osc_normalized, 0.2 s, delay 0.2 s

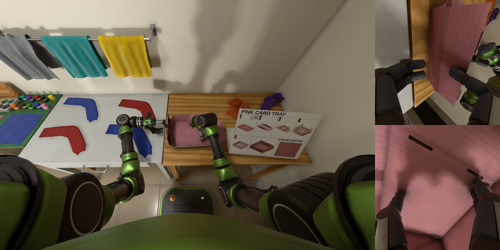R 524 -66 16, 0 -1 -100, -82 -58 1, 126, tips 0 -75 145, 12 75 147, -12 75 147. L 515 146 74, 4 -74 -67, 4 -67 75, 40, tips 0 29 129, 12 -28 131, -12 -29 131. Base. Head 0 57. Camera 100 1 770, 54 0 -84, 0 -100 0

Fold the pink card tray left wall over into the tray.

[0.000, 0.000, 0.000, 0.000, 0.000, 0.000, -1.00, 0.000, 0.000, 0.000, 0.000, 0.000, 0.000, 0.000, 0.000, 0.000, 0.003, -0.080, -0.019, -0.009, 0.003, -0.002, 0.30, 0.000, 0.015, 0.005, 0.000, -0.009, 0.001, 0.000, 0.000, 0.000, 0.000, 0.000, 0.000, 0.000, 0.000]
